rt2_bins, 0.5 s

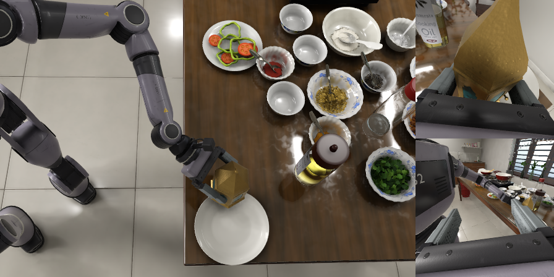R 373 -116 1137, -26 96 -7, 93 27 24, 94. L 592 424 860, 88 20 -43, 22 -97 0, 85. Camera 689 156 1825, -21 31 -93, 72 69 6

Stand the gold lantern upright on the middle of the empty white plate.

0 128 128 128 128 128 128 0 179 88 119 127 127 123 51
